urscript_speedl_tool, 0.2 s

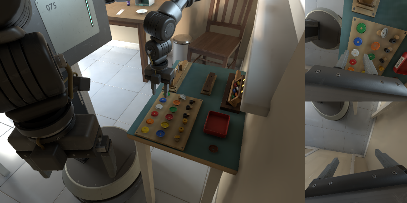R -149 316 178, 0 100 0, 100 0 -1, 110. L 6 518 637, 0 100 0, 91 0 -41, 44. Camera 588, -3 66 75, 100 5 0

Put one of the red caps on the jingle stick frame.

speedl(in_tool([0.000, 0.000, 0.000, 0.00, 0.00, 0.00]), a=5) # right
rq_move(0) # right
speedl(in_tool([-0.179, 0.002, 0.049, 0.00, 0.00, 0.00]), a=5) # left
rq_move(154) # left
